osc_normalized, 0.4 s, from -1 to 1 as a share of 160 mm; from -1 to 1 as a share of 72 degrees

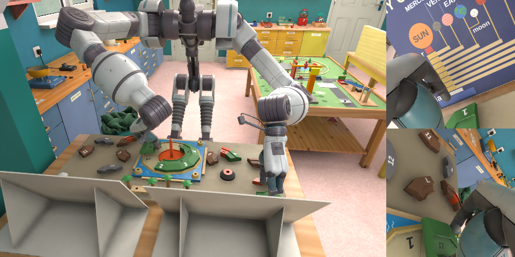R 622 -91 70, -37 19 -91, -47 -88 1, 28, tips 22 25 153, 22 91 155, 9 56 78. L 840 344 81, 1 -1 -100, -99 -16 0, 38, tips 21 -18 153, 21 -98 155, 8 -54 93. Base. Camera 1430 183 648, -85 -10 -52, -12 99 0

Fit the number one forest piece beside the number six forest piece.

[-0.094, 0.080, -0.067, -0.006, 0.001, -0.167, 0.78, 0.000, 0.000, 0.000, 0.000, 0.000, 0.000, 0.000, 0.000, 0.000, 0.001, 0.003, -0.005, 0.000, 0.000, 0.000, 0.36, 0.000, 0.000, 0.000, 0.000, 0.000, 0.000, 0.000, 0.000, 0.000, 0.000, 0.000, 0.000]
